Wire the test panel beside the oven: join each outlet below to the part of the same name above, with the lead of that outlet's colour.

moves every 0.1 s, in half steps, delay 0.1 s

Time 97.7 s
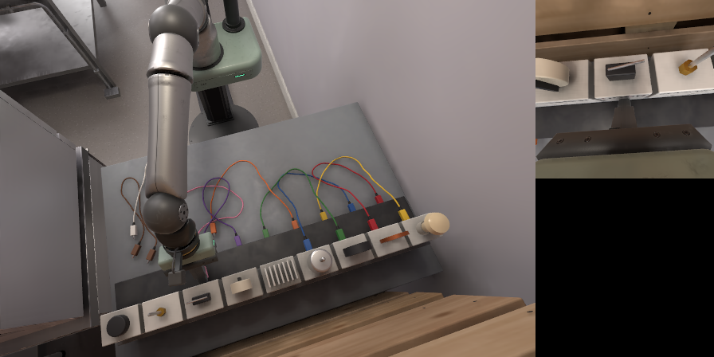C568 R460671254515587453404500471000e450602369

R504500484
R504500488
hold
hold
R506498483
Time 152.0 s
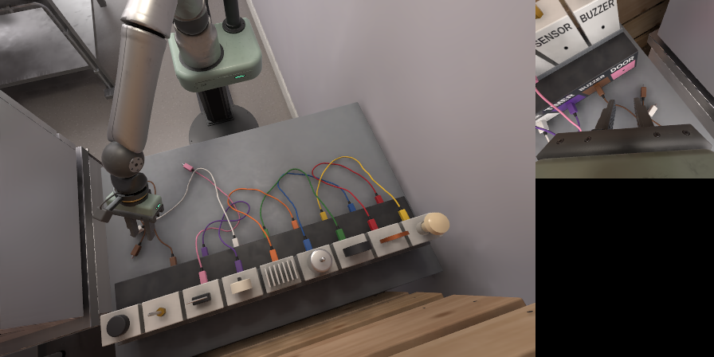C568 R417675281489585449403501523032e448581386

R460522529500534500500
R460524529500536500500
R464524527500536502500
R469528522500534502500
R473528519500532500500
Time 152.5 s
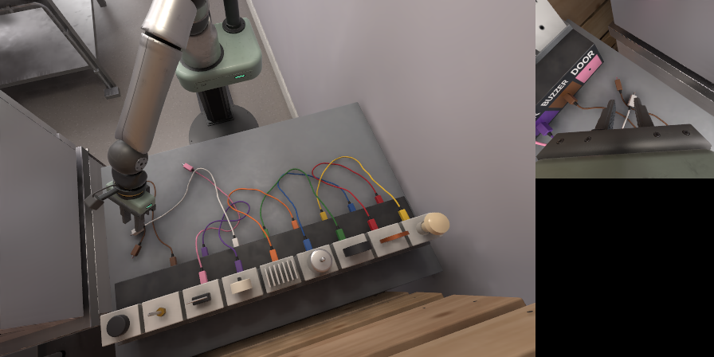C568 R406681289472585455416500554032e457585385

R482526512502526500500e541536481
R491520507500520500500
hold
hold
hold
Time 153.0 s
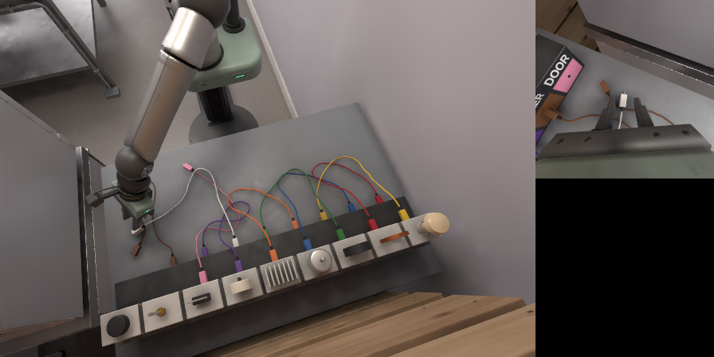C568 R403686291465585461427501568032e465592381

hold
R500510498502510500494
R501520496502520500500
R501528492500524502500
R497528494500524502500
R497530494500520500500
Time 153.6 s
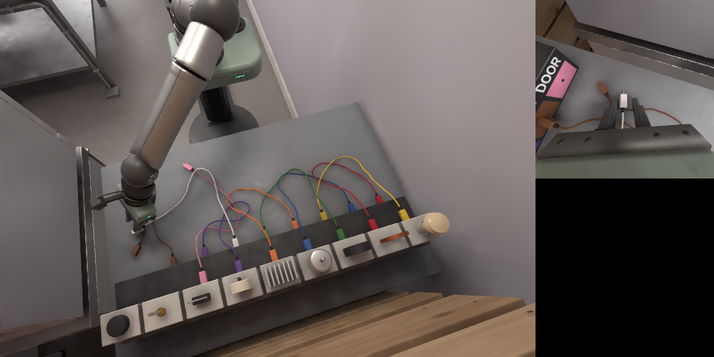C568 R403690290460585466436500577026e471599378

R495530495500514500500
R494530497
R496528497
R496516497
hold
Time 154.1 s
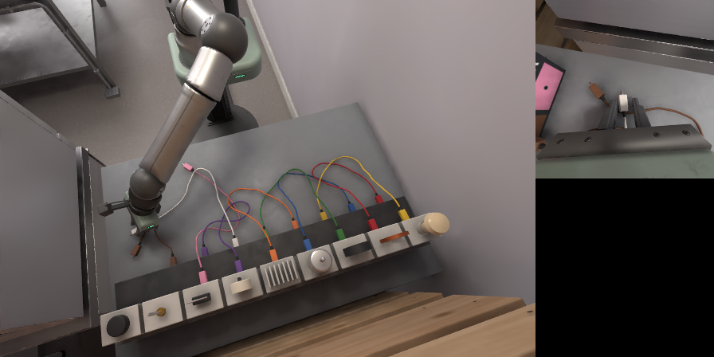C568 R402698289456585471444500583026e473609373

hold
R500502500500500500474
hold
R500500500
hold
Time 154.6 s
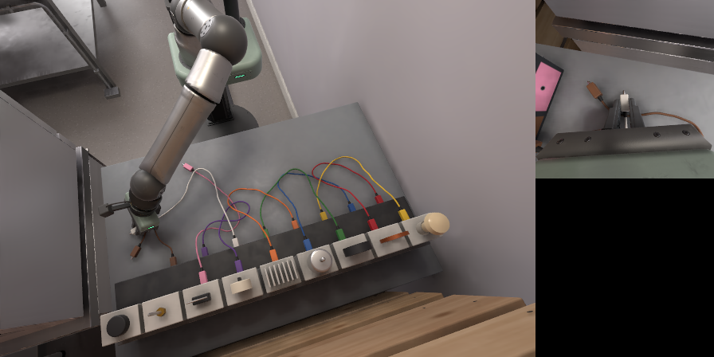C568 R401699289456585471444500583013e473609373

hold
hold
hold
hold
hold
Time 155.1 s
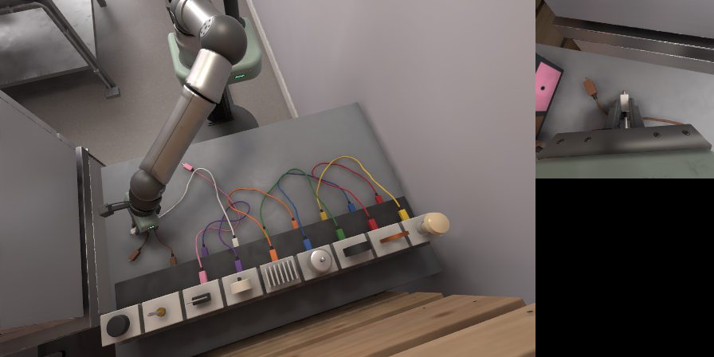C568 R401699289456585471444500583013e473609373

hold
hold
R505476497500490500500
R507452491500480500500
R508434487500474498500
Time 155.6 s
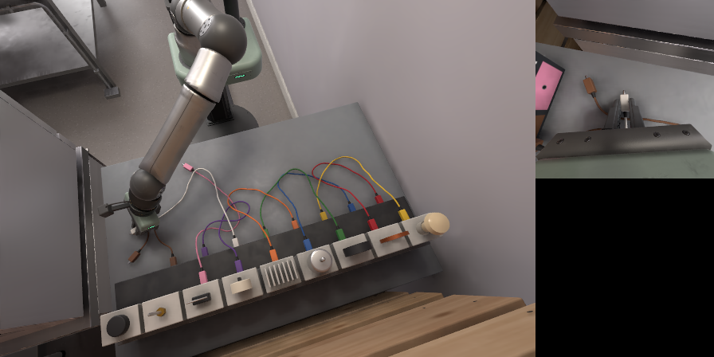C568 R402697288457585470442499581013e472607374

R510430483500470498500
R514430484500468500500
R517436482498468500500
R521448479498468500500
R524460475500468500500
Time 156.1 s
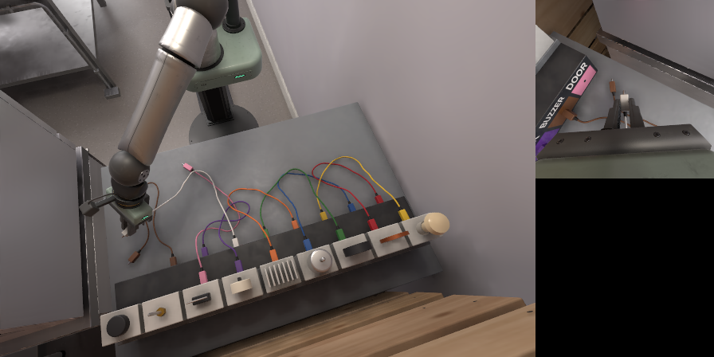C568 R405679284468585459421500562013e463591381

R532474472500466500500e471482508
R536482471500464500500
R538490471500464500500
R539494469500464498500
R541496469500464498500
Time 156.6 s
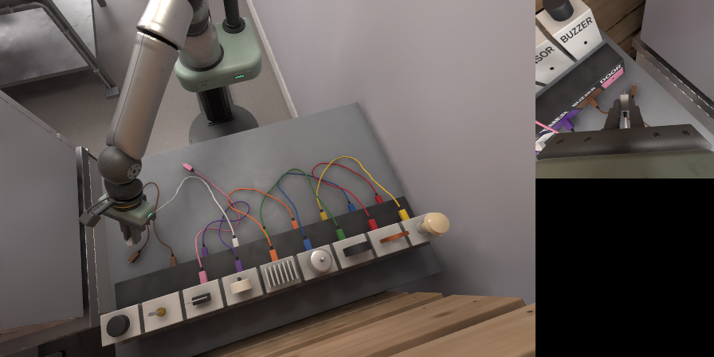C568 R414672277482585451406500533013e454586383

R541496469500464500500
R541496469500464500500
R539496467500464498500
R539496469498464498500
R541498469498464500500
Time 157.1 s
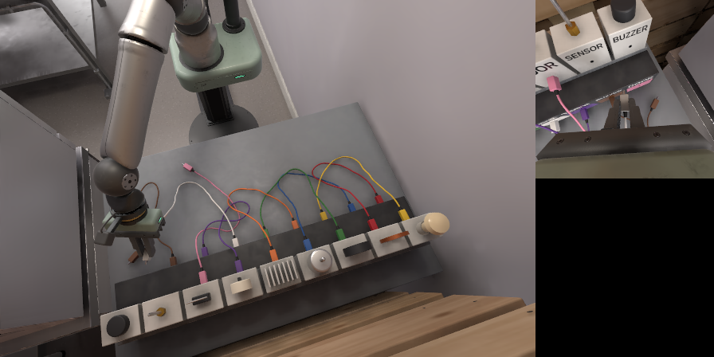C568 R425671268501585448400500499013e445587380

R539498467500468500500
R536500460500474500500
R528506459500482500500
R519510462500490500500
R511506477
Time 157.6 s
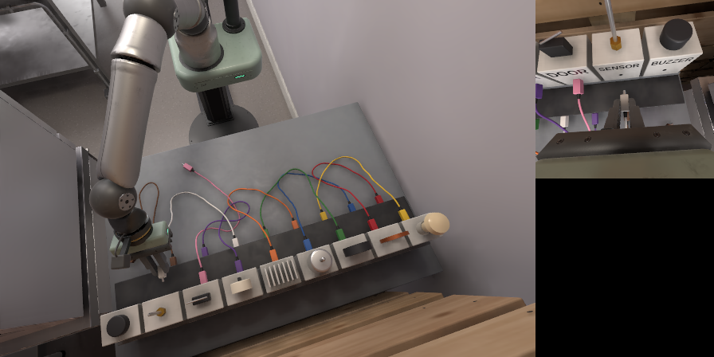C568 R435671258515585450404500472013e440595373

hold
hold
hold
R501500492
R504500484
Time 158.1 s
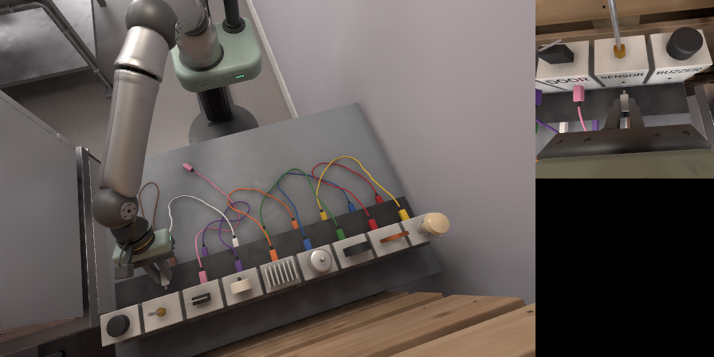C568 R436671255516585450404500470013e440598371

R504502482
R506500487
R504498486
R506500485
R507502481
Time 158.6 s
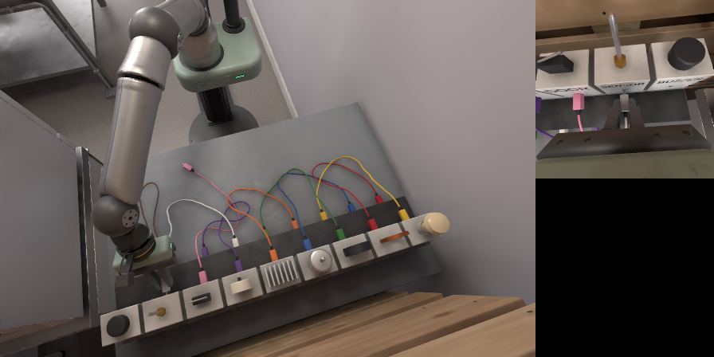C568 R437671251516585450404500470013e440602368

R507500475
R507500477
R507500479
hold
R507500481
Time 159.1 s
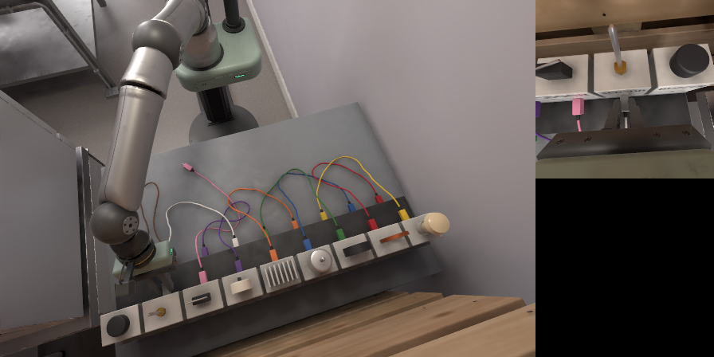C568 R438671249516586452405501470013e440607365

R504500488
R500500498
hold
R500500498
hold
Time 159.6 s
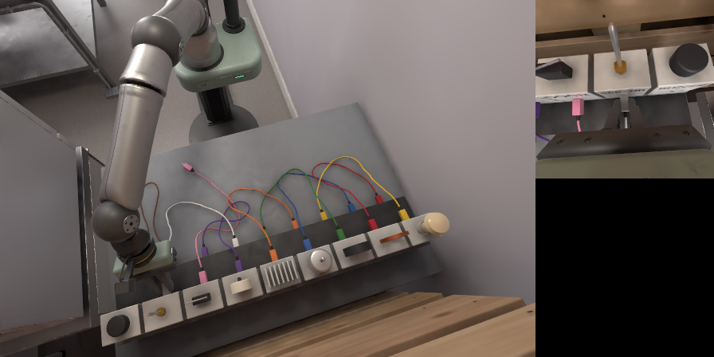C568 R438672249516585451404500470013e440605366

hold
R500498500
R500498502
hold
R500498502500500500519
hold
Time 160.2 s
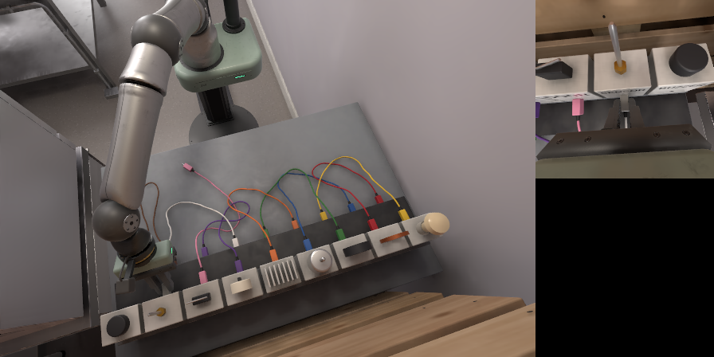C568 R438672249516585450404500471013e440604367

hold
hold
hold
hold
R496480514
R492462527500502500500
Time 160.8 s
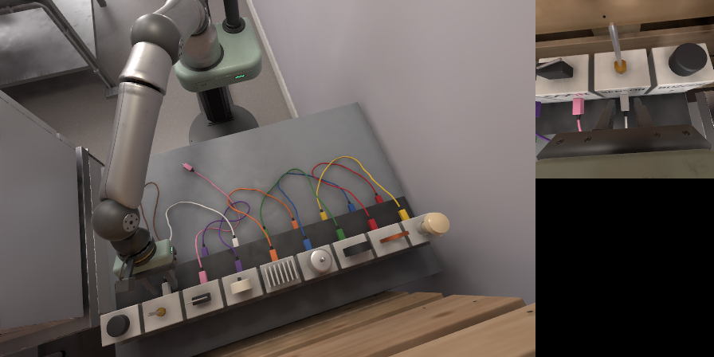C568 R438671250516585450404500470032e440604367

R493462539500514498500
R496482544503524496500e533452537
R498494546502530498500e544458536
R498502544502536498500
R500506542505536497500
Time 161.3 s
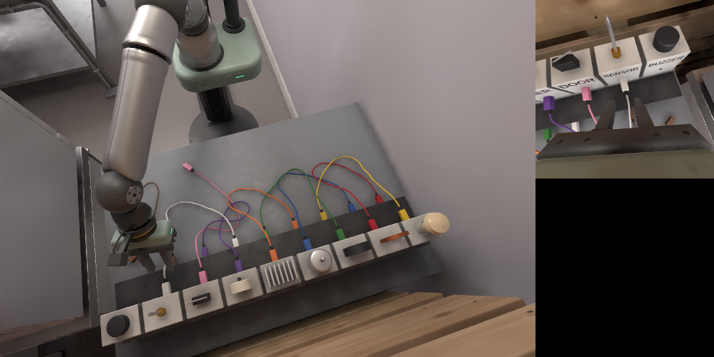C568 R437665261507585449401502489032e446591376

R500508542505536497500
R498508542502536498500
R500506542502536498500
R500506542505536497500
R500508542505536497500
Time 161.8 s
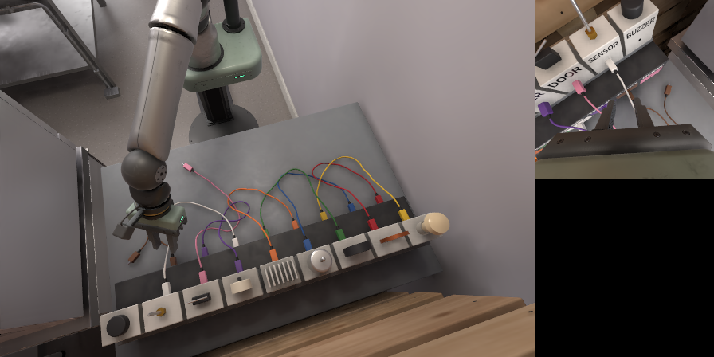C568 R436667273493587451403505524032e458585384

R500508542502536498500
R502506543502536498500
R500506542505536497500
R500508544505536497500
R500508542502536498500
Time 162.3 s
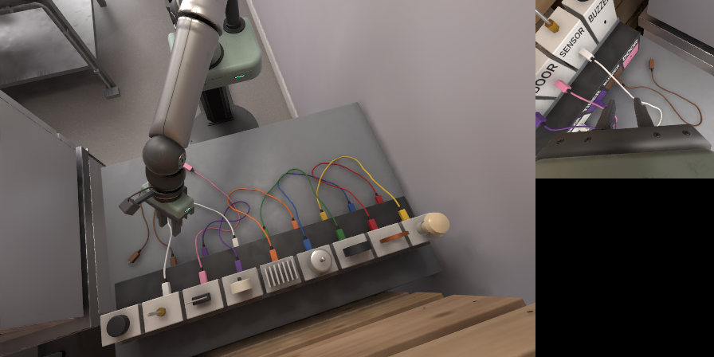C568 R437668283481588457415507553032e470585390

R500506542502536498500
R498506542503536496500
R500506542505536497500
R500508542504536499500
R500508542502534498500
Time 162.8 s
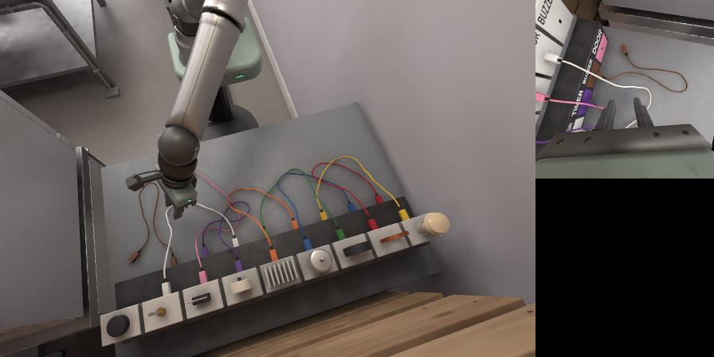C568 R436670297469590470442507581032e480587395

R500508544503534496500e533516513
R500508544505536497500
R501506540504536499500
R498506542502536498500
R500508542503536496500
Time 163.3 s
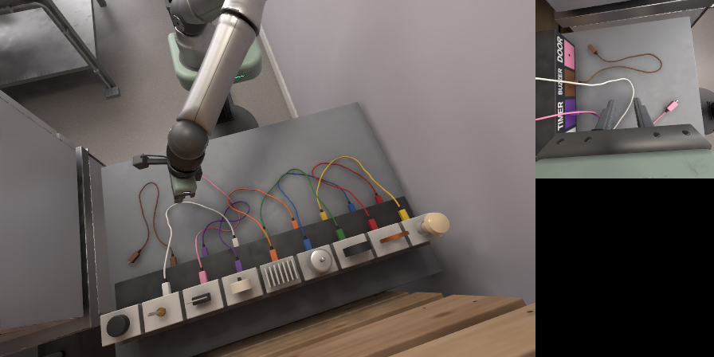C568 R436672309463592484472506596032e489591398

R500508542503536496500
R500508542505536497500
R500510544505536497500
R500512542502536498500
R502518543502534498500
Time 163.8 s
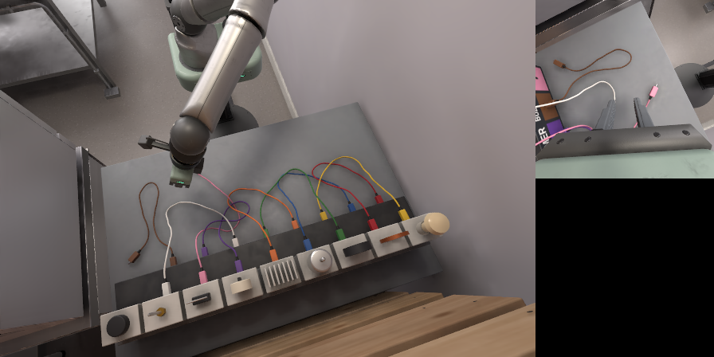C568 R436674321463593499507504600032e493594400

R500522542503534496500
R498528542503536496500
R500534544505536497500
R501534540505534497500
R500528532502528498500
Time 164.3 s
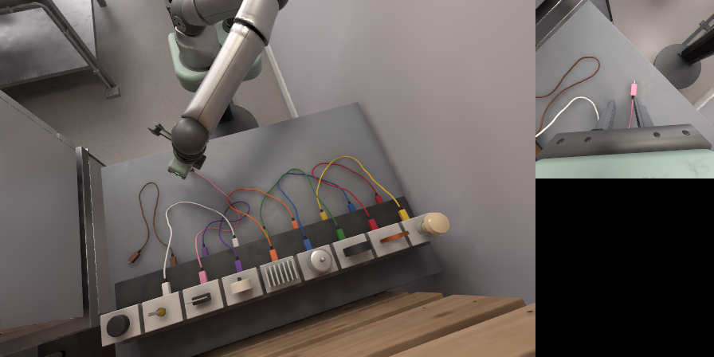C568 R437682333468594513540501592032e497598400

R501522524502520498500e511516495
R500512514500510498500
hold
R500500500500500500500
hold
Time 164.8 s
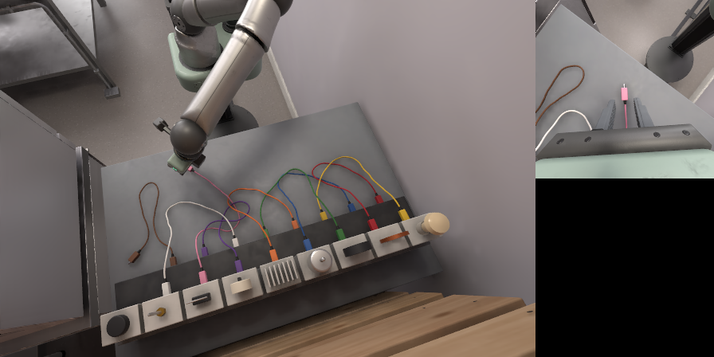C568 R436686337471594518551500586032e498600399

R500504500
R494524503500504500500
R485544506500506500500
R485546508500506500500
R491538505
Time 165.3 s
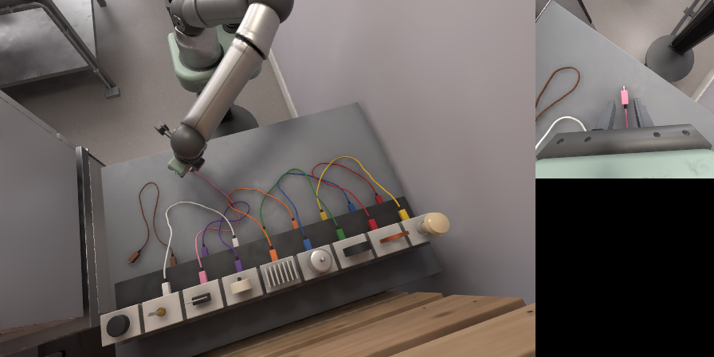C568 R434692338472594519554500584032e498603397

R495532503
R496528501
R498516502
hold
hold
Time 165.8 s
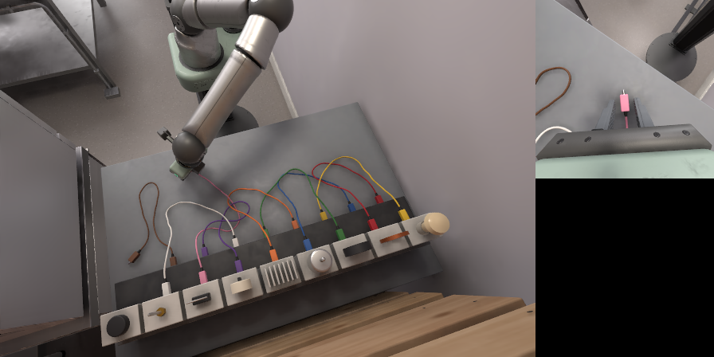C568 R433699339472594519555500584032e498606394

R500500500500500500468
hold
hold
hold
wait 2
R495492495500490500500
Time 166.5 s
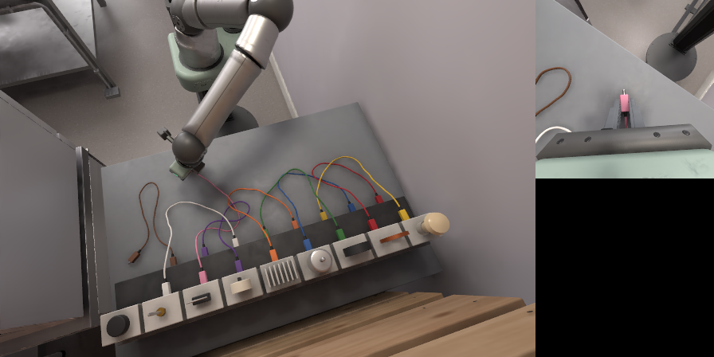C568 R433699339472594519555500584013e498606394

R487486490500478500500
R482480487500470500500
R478476485500466500500
R476474483500464500500
R476474483500462500500
